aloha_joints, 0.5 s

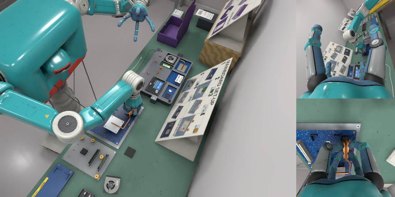R joints 81 18 -68 77 -104 92 -57, 474 -3 31, 2 -2 -100, 64 -77 3, 16, tips 0 -13 122, 16 0 123, 0 16 122, -15 0 122. L joints 17 58 16 128 -58 55 -118, 381 231 315, 31 -95 -7, -95 -31 5, 126, tips 0 73 123, 73 0 123, 0 -73 123, -73 0 123. Torso joints 377. Base. Camera 661 -440 866, -14 53 -84, 92 37 8
[0.294, 1.008, 0.274, 2.227, -1.005, 0.962, -2.061, 1.00, 0.000, 0.073, 0.123, 0.073, 0.000, 0.123, 0.000, -0.073, 0.123, -0.073, 0.000, 0.123, 1.411, 0.308, -1.190, 1.346, -1.810, 1.613, -0.991, 0.13, 0.000, -0.013, 0.122, 0.016, 0.000, 0.123, 0.000, 0.016, 0.122, -0.015, 0.000, 0.122, 0.377, 0.000, 0.000, 0.000]

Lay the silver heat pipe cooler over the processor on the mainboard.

[0.294, 1.008, 0.274, 2.227, -1.005, 0.962, -2.061, 1.00, 0.000, 0.073, 0.123, 0.073, 0.000, 0.123, 0.000, -0.073, 0.123, -0.073, 0.000, 0.123, 1.403, 0.304, -1.198, 1.342, -1.817, 1.604, -0.991, 0.01, 0.000, 0.013, 0.103, -0.022, 0.000, 0.090, 0.000, -0.021, 0.090, 0.021, 0.001, 0.090, 0.377, 0.000, 0.000, 0.000]
